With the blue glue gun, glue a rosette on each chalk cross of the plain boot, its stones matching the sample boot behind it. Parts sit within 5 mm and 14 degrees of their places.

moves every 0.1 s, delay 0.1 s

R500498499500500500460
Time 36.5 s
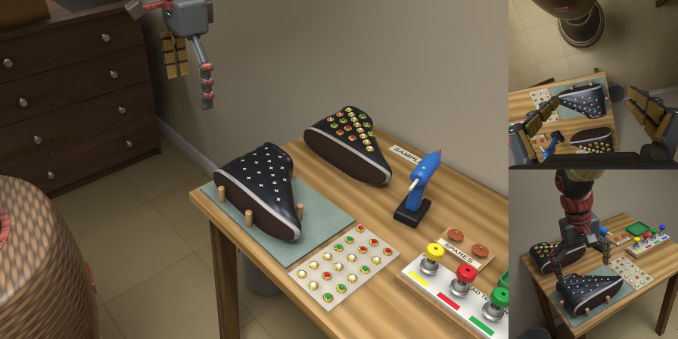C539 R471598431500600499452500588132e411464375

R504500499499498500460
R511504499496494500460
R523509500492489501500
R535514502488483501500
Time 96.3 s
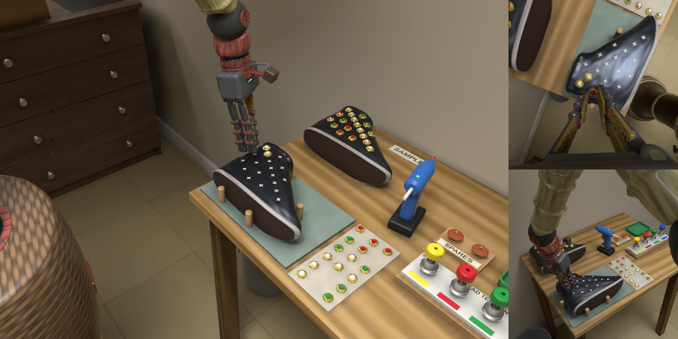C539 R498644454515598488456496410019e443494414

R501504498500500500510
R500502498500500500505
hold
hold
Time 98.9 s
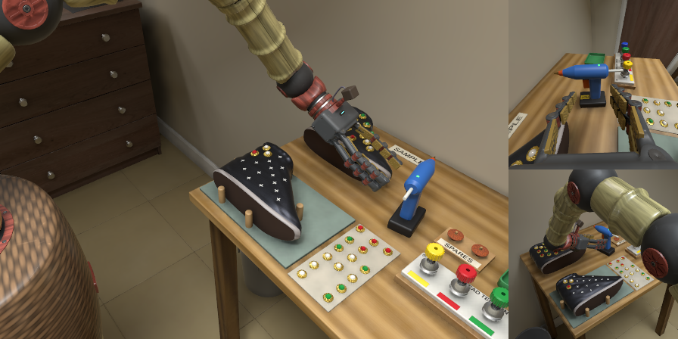C539 R572645427569546444437499422072e468534421

hold
hold
hold
hold
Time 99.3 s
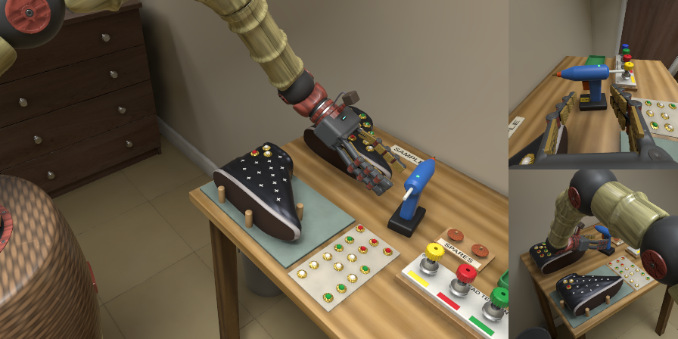C539 R572645427570545444437500422072e469535421

hold
R506502492500499500500
R513507486501498500500
R518511482501498500500
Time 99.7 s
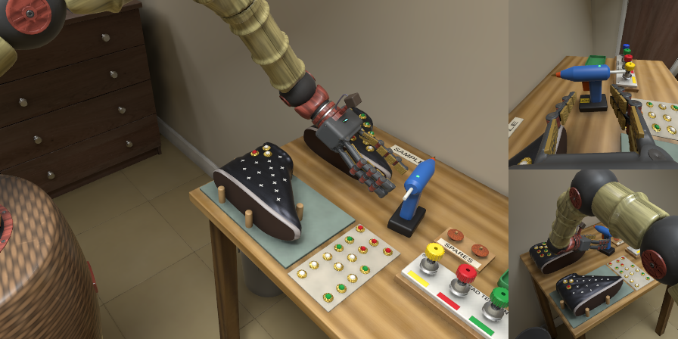C539 R575647424570545445439500421072e471536419

R520510482500498500471
R518509484
R514507488
R507503494
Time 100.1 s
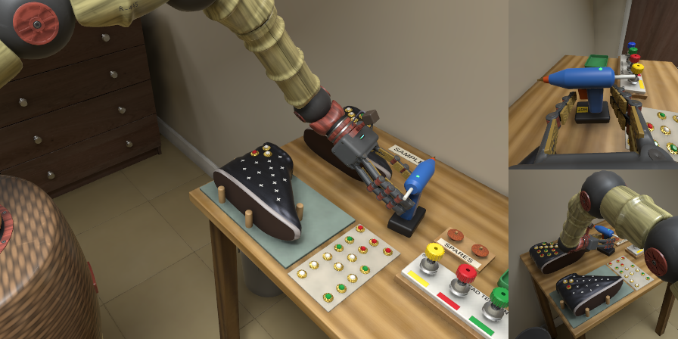C539 R583652418571545446440500420070e475541415

hold
hold
R499498498
hold
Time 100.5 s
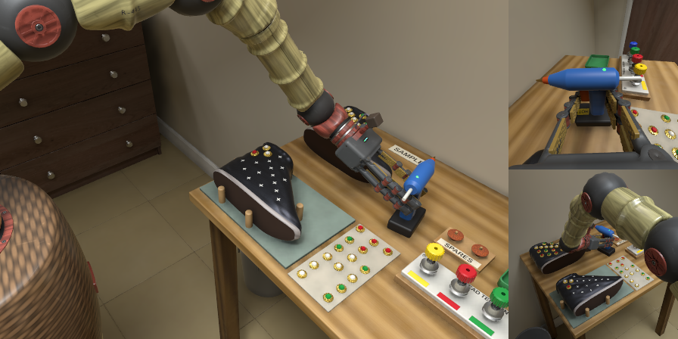C539 R583652417571545446440500420046e476542415

hold
R498490498499500501500
R495480498498499502500
R491464501495498504500
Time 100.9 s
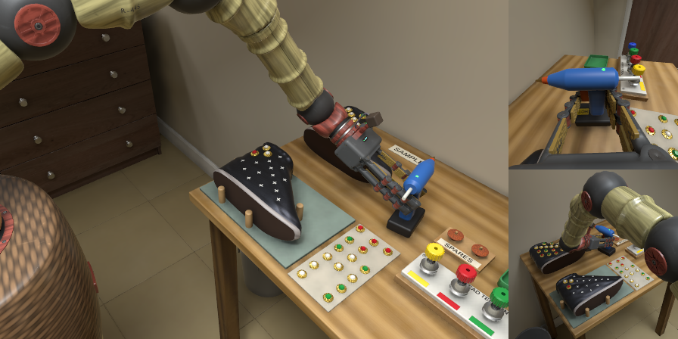C539 R582649417571546446441497420046e475538414

R482455502490498507500
R469456504485497510500
R457464506481496513500
R449475507478496515500
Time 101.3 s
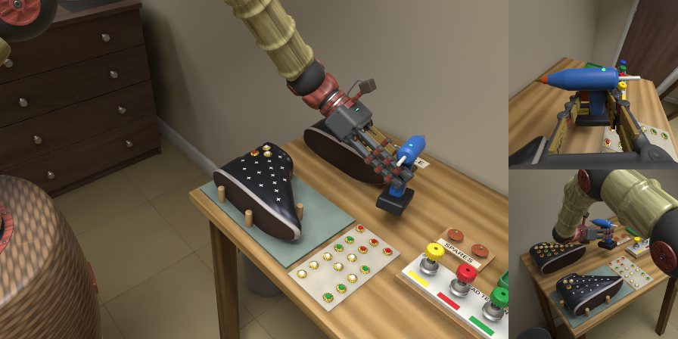C539 R570632419567544441447472420046e467523416

R446483507476495516500
R445487507476495517500
R445487507477495517500
R444487507477495516500
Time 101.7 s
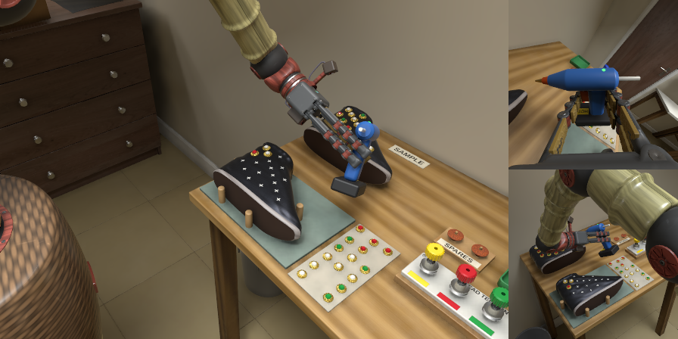C539 R546626423562539432466435432046e456517423

R442489506476495516500
R439492507476496517500
R438496508478496516500
R444500507481496513500
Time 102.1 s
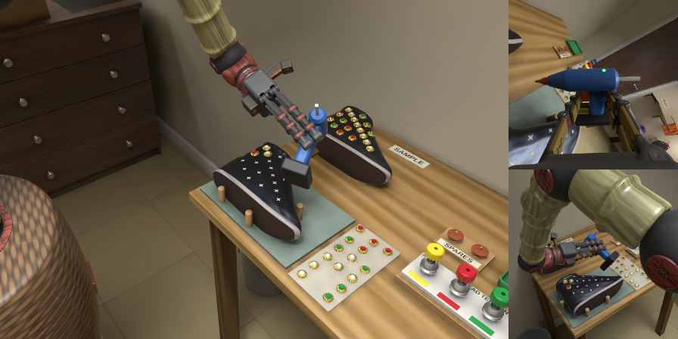C539 R521623427559529425489410457046e445515432

R452503505484497511500
R465504503489498508500
R478503502493499505500
R489502500
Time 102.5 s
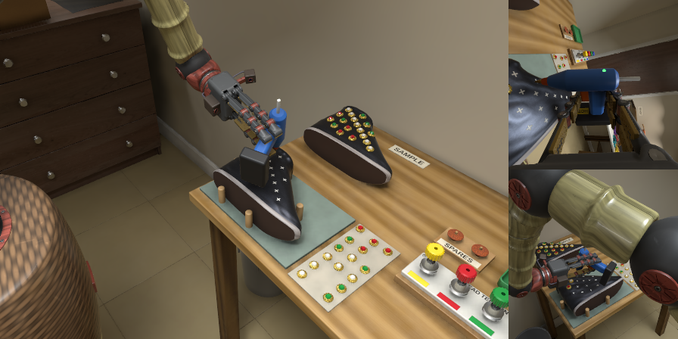C539 R505625429559523423502404473046e437518438

R496502499
hold
hold
hold
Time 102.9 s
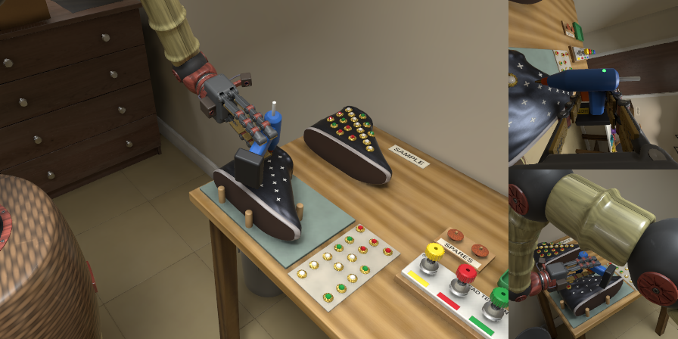C539 R504626430559523422502404473046e437518438

R499502496
R499505494499500500490
R499503495
hold
hold
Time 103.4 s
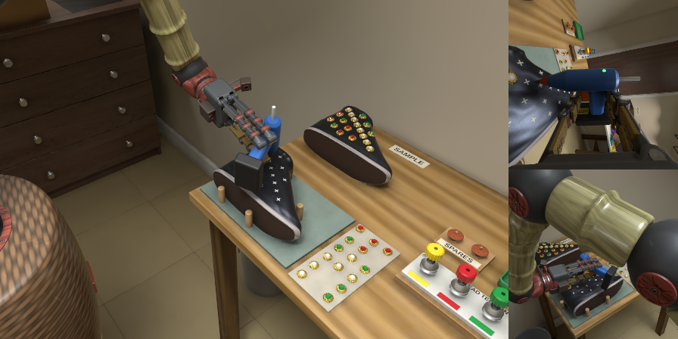C539 R504628428559522422502403474045e437520439

R500498498500500500490
R500498498500500500490
R500498499500500500490
R499498499500500500490
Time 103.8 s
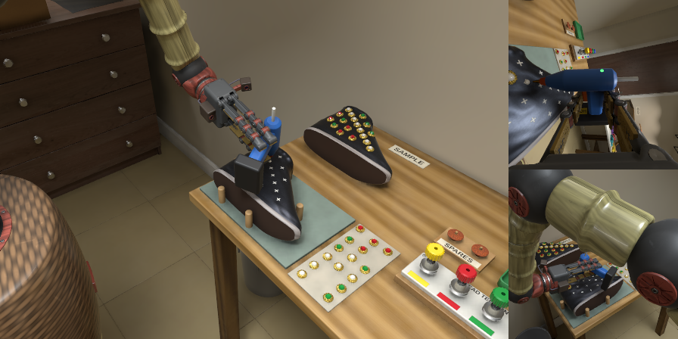C539 R504628428559522422502403474038e438520439

R499498499500500500490
hold
hold
R500497498500500500510
R500496498500500500505
